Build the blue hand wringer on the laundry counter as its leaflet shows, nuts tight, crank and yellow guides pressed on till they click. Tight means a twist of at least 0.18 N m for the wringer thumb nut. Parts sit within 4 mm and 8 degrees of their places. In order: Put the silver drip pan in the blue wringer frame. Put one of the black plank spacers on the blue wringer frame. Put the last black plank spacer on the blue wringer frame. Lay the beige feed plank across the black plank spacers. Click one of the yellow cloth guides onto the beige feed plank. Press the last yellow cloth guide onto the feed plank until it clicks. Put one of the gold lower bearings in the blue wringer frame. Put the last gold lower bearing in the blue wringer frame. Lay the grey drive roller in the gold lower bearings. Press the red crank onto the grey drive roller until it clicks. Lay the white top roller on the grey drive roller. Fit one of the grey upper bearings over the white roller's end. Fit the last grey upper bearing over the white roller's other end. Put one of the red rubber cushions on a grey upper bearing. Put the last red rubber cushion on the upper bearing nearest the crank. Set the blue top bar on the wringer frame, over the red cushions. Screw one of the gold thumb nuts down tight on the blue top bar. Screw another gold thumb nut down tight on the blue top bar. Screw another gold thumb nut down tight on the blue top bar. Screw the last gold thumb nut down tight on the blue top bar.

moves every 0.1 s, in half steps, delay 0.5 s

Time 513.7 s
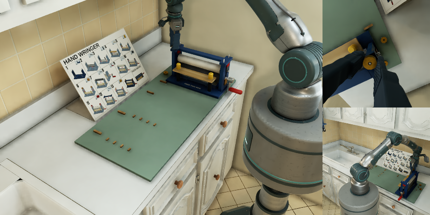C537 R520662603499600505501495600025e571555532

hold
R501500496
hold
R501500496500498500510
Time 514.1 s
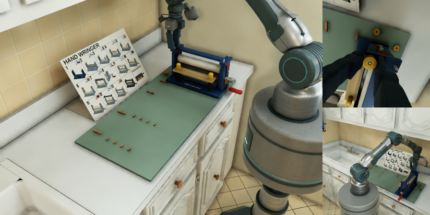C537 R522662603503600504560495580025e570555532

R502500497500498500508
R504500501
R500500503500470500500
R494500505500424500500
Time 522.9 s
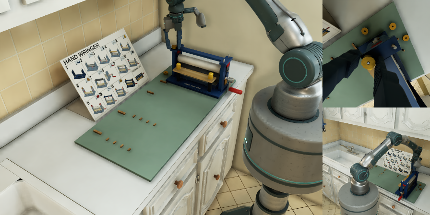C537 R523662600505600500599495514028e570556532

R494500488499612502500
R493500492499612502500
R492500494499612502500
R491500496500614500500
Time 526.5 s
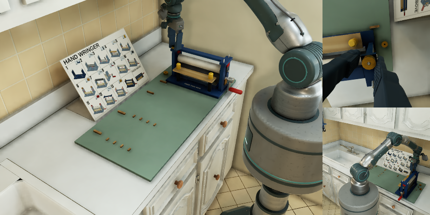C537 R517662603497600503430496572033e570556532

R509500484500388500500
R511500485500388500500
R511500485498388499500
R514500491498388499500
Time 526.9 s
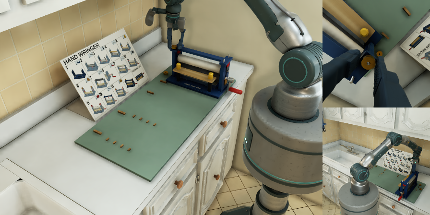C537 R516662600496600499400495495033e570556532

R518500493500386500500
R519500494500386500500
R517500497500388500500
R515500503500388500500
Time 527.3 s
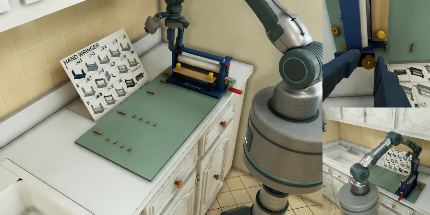C537 R517662597497600496437495422033e570555532

R515500506501388498500
R514500508501388498500
R510500510500388500500
R508500513500388500500
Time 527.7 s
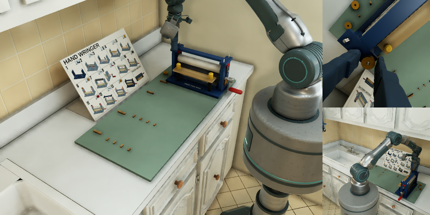C537 R520662596501600495517495402033e570555532

R505500514501388498500
R502500507503416500500
R502498501502462501500
hold
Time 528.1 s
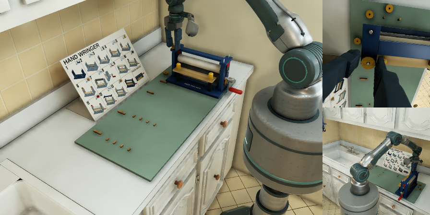C537 R523662598504600497585495447033e571555532

R501500498
R500500497501500498500
hold
R502500497500500500481
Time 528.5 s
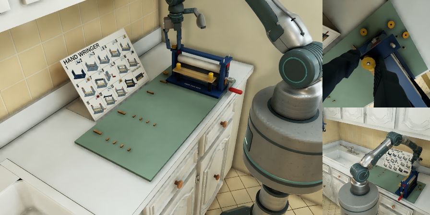C537 R524662601505600500599495510033e571556532

R500500497
R498500496500512500500
R497500490500552500500
R499500487500590500500
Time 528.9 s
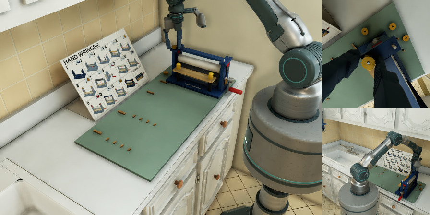C537 R524662601505600500599495514033e570556532

R498500486500608500500
R498500486502612501500
R494500488502612501500
R493500490499610502500
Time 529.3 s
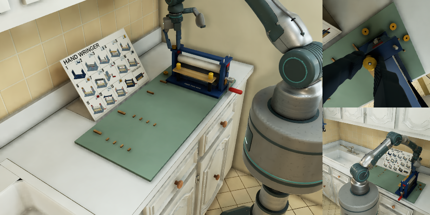C537 R523662600506600500600494506024e570556532

R491500491499610502500
R490500493499612502500
R491500496499612502500
R491500499500610503500
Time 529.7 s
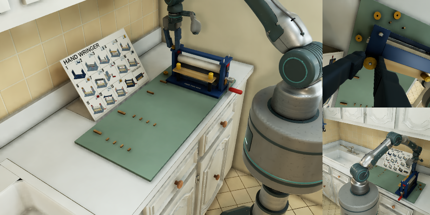C537 R522662598505600497574494433024e570556532

R492500501500610503500
R493500502499612502500
R494500505500612500500
R495500506500604500500
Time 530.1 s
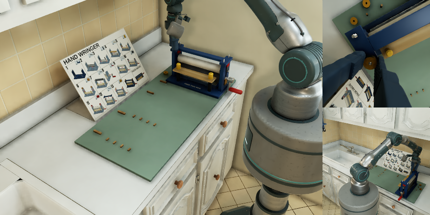C537 R520662597501600494500494400024e570556532

R498500503502578501500
R499500502502554501500
R502500501502544501500
R502500501500542500500
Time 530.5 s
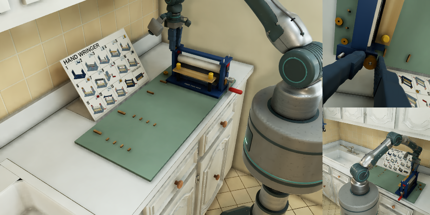C537 R517662598497600496426495433024e570556532

R502500501500542500500
R502500501502542501500
R502500501502540501500
R502500501500538500500
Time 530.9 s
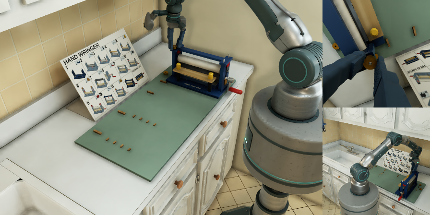C537 R517662600495600498402495481024e570556532

R503500500500530500500
R501500498500520500500
R501500498500516500500
R501500498500516500500
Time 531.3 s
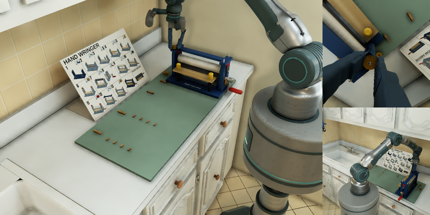C537 R517662601495600500401495512024e570556532

R502500497500494500500
hold
hold
hold
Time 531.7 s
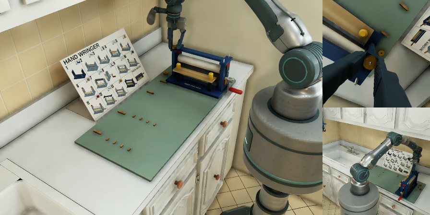C537 R517662601496600501405496530024e570556532

hold
hold
hold
hold
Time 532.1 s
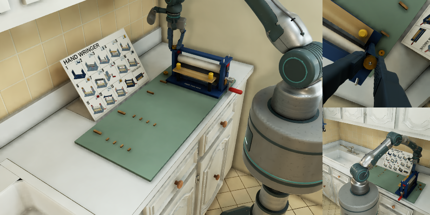C537 R517662601496600501405496530024e570556532

hold
hold
hold
hold
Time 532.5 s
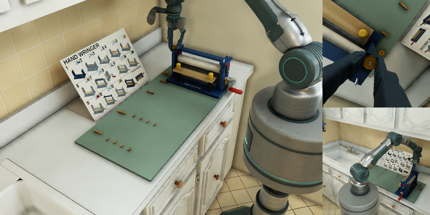C537 R517662601496600501405496529024e570556532

hold
hold
hold
R502500497500500500510
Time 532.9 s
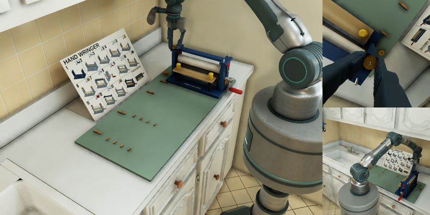C537 R517662601496600501404496529024e570556532

R502500497500500500509
hold
R502500497
R501486498500502500500
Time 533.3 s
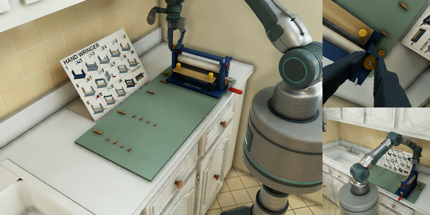C537 R517662601496600501404496529024e570556532

R498462499500504500500
R498448499503522500500
R498454499506550499500
R497468508507570498500
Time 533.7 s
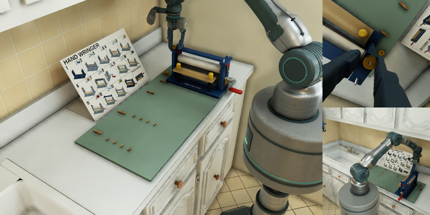C537 R517662601496600501404496529033e570556532

R493482517505576496500
R488494523504576495500
R488502526504576495500
R488508526505576494500
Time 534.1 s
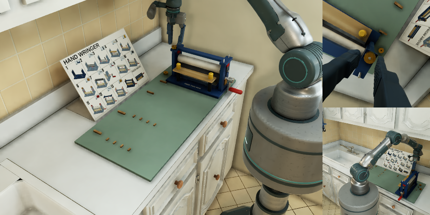C537 R516655601496600502409496540033e571554531

R491514523505576494500
R491522519503576492500
R495528514502574494500
R496544509501560496500
